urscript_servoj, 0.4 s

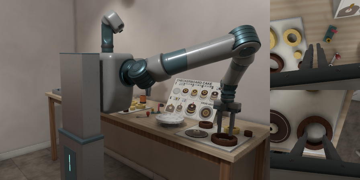R joints -42 120 14 116 -81 53 -142, 477 -464 61, -1 0 -100, 0 -100 0, 50. L joints 90 42 -86 94 -90 94 -128, 648 253 140, 0 0 -100, 0 -100 0, 12. Torso joints 712. Base. Camera -660 -952 475, 68 71 -17, 72 -69 1
servoj([-0.7311, 2.0928, 0.2498, 2.0292, -1.4167, 0.9273, -2.4794]) # right
rq_move(155) # right
servoj([1.5692, 0.7259, -1.5043, 1.6346, -1.5665, 1.6345, -2.2340]) # left
rq_move(231) # left
set_torso([0.712])
set_base([0.000, 0.000, 0.0000])

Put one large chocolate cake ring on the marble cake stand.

servoj([-0.7325, 2.0964, 0.2474, 2.0330, -1.4276, 0.9213, -2.4684]) # right
servoj([1.5194, 0.8307, -1.5447, 1.4929, -1.6073, 1.5567, -2.4805]) # left
set_base([0.000, 0.000, 0.0002])
